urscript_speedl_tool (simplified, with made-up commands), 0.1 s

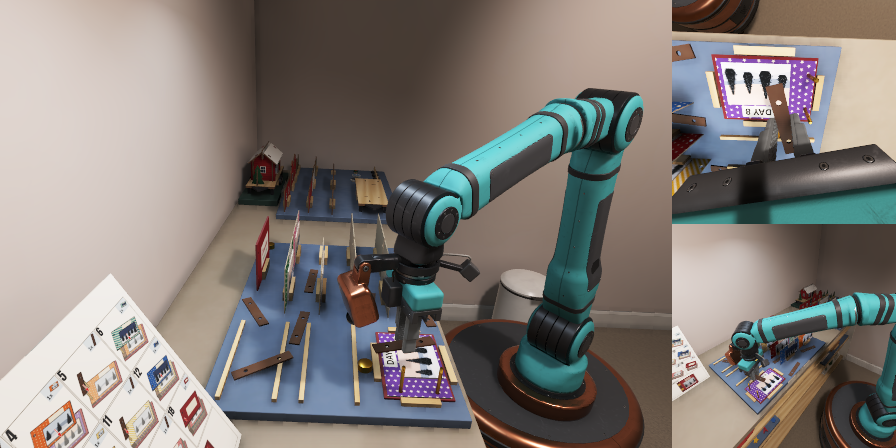R 136 435 567, 0 100 1, 26 1 -97, 19. Base. Camera 532, 2 38 92, 100 -5 0

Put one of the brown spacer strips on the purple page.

speedl(in_tool([0.050, 0.032, -0.015, 0.00, 0.00, 0.63]), a=5)
rq_move(222)
set_base([0.000, 0.000, 0.00])
